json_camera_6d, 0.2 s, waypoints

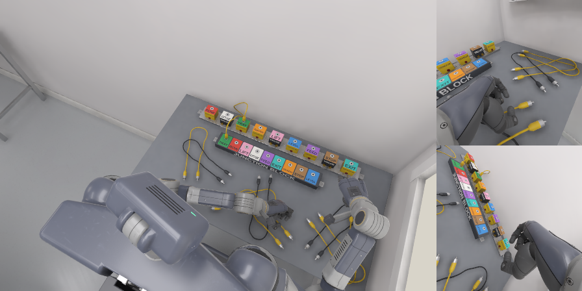R 439 167 1046, 26 28 92, -14 -93 33, 11, tips 17 29 106, 17 66 108, 6 43 74, -10 40 66, -22 39 60. L 255 308 1182, 32 77 55, -81 52 -27, 11, tips 18 -29 107, 18 -65 107, 6 -44 74, -10 -40 66, -21 -39 59. Base. Camera 1236, -3 -49 -87
{"right": {"position": [0.439, 0.167, 1.046], "rotation": [-0.954, 0.219, 0.205, -0.144, -0.933, 0.330], "gripper": 0.011, "thumb": [0.017, 0.029, 0.106], "index": [0.017, 0.066, 0.108], "middle": [0.006, 0.043, 0.074], "ring": [-0.010, 0.040, 0.066], "little": [-0.022, 0.039, 0.060]}, "left": {"position": [0.255, 0.308, 1.182], "rotation": [0.495, 0.360, -0.791, -0.808, 0.525, -0.267], "gripper": 0.011, "thumb": [0.018, -0.029, 0.107], "index": [0.018, -0.065, 0.107], "middle": [0.006, -0.044, 0.074], "ring": [-0.010, -0.040, 0.066], "little": [-0.021, -0.039, 0.059]}, "base": [0.000, 0.000, 0.000]}

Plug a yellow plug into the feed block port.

{"right": {"position": [0.439, 0.167, 1.046], "rotation": [-0.954, 0.220, 0.206, -0.144, -0.933, 0.330], "gripper": 0.011, "thumb": [0.017, 0.028, 0.106], "index": [0.017, 0.065, 0.108], "middle": [0.006, 0.044, 0.074], "ring": [-0.010, 0.040, 0.066], "little": [-0.021, 0.039, 0.060]}, "left": {"position": [0.257, 0.310, 1.183], "rotation": [0.494, 0.361, -0.790, -0.809, 0.524, -0.266], "gripper": 0.010, "thumb": [0.018, -0.029, 0.107], "index": [0.018, -0.065, 0.107], "middle": [0.006, -0.043, 0.075], "ring": [-0.010, -0.040, 0.065], "little": [-0.021, -0.039, 0.059]}, "base": [0.000, 0.000, 0.000]}
